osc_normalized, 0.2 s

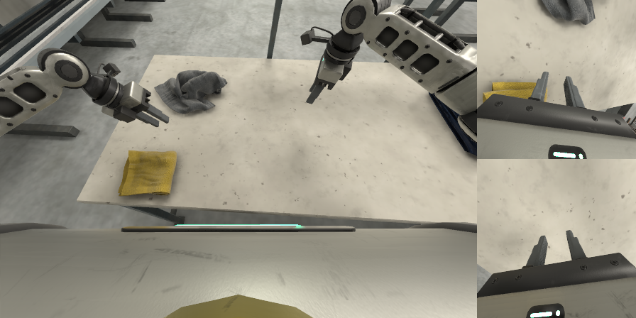R 517 -232 931, 10 5 -99, 93 -37 7, 38. L 432 237 906, 18 -42 -89, -1 -90 43, 32. Base. Head 0 62. Camera 104 0 1276, 47 0 -88, 0 -100 0

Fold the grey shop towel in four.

[0.010, 0.172, -0.006, 0.029, -0.040, -0.117, 0.31, 0.136, 0.055, 0.011, 0.085, -0.072, 0.019, 0.43, 0.000, 0.000, 0.000, 0.000, 0.000]
